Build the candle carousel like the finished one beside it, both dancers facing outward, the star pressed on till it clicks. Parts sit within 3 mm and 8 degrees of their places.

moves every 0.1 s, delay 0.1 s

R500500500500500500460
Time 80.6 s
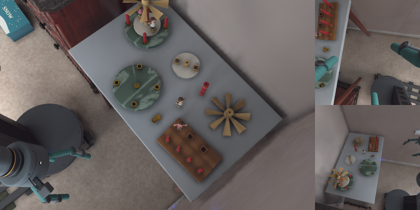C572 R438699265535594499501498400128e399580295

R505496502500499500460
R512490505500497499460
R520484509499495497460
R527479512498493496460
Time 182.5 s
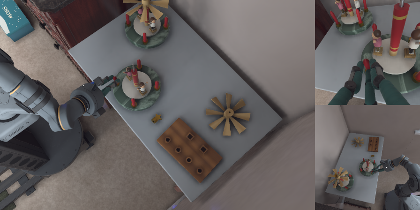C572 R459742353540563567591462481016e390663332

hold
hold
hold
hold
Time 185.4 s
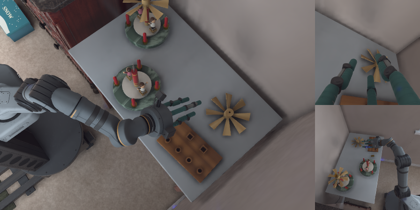C572 R536732323577548542551414503051e428679316

R546523494492504493500
R541522495493504494500
R535520497495503495500
R528516499496503497500
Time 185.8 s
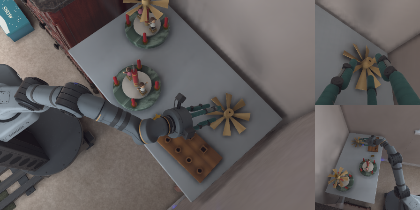C572 R557743320583544533543410512051e444695315

R522512500497502498500
R513507501
R505503500500501499500
hold
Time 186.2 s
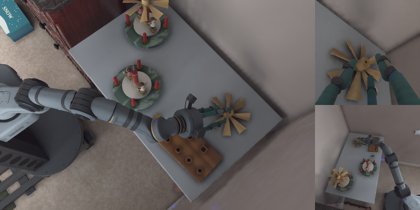C572 R565747320585543531541410514051e448701316

hold
R507504503
R514508505
R516509506
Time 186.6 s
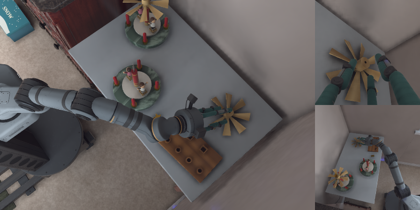C572 R567748321585543531540410514051e450705316

R513507504
R510504503
R507503502
hold
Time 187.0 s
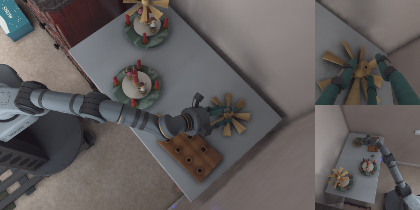C572 R572750323585543530541410514051e452710315

R501500501
hold
hold
R500500500500500500483
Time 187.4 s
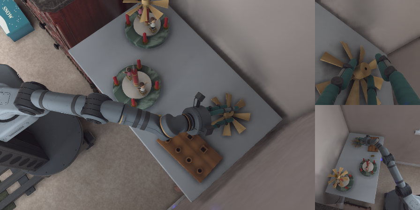C572 R573751323585543530540410514051e453712315

R500500500
hold
hold
hold
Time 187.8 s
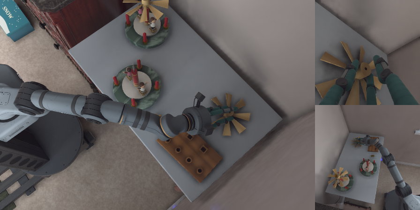C572 R573751323585543530540410514038e453712315

hold
hold
hold
R500500500500500500506
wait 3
R500498500
R499489500
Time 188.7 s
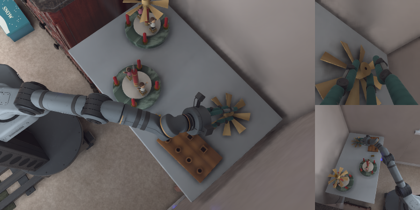C572 R573751323585543530540410514037e453712315

R497479501500499500500
R490469503500497500500
R482464506500495500500
R474461508500493500500
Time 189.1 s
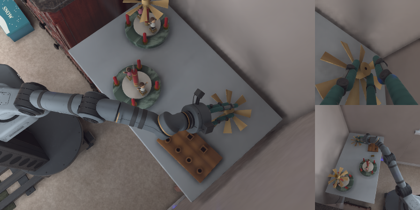C572 R570740324585542533540409515037e451707315

R468461510500491500500
R465463512500490501500
R463464512500489501500
R461466512500488501500
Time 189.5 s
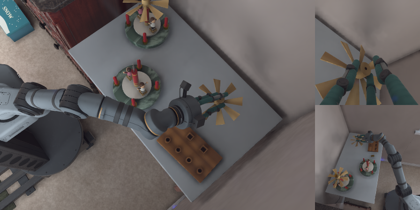C572 R556723329580542543537409520037e442692315

R460467512500487501500
R459469514500486500500
R457470514500486500500
R456472515500486501500
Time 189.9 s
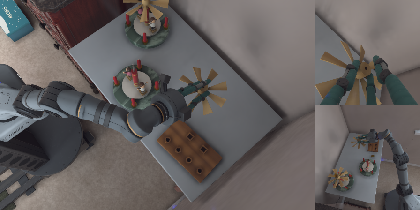C572 R539709334571542557533409527037e432681313

R455474515501486501500
R454476515501486501500
R453478515500486501500
R452480515500487501500
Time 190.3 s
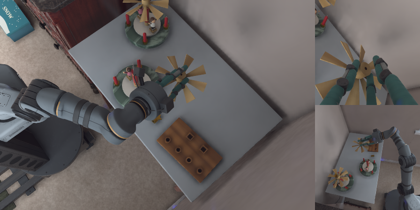C572 R516696341557542571527409533037e420673311

R451483516500487500500
R450486516500488500500e474488498
R450490515500489501500
R454496513500491501500
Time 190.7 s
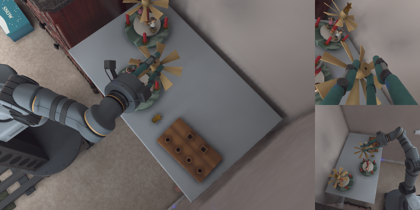C572 R497690347547542578521409536037e411668312

R462502513500493501500
R473509509500494501500
R483512505
R493509502500497501500
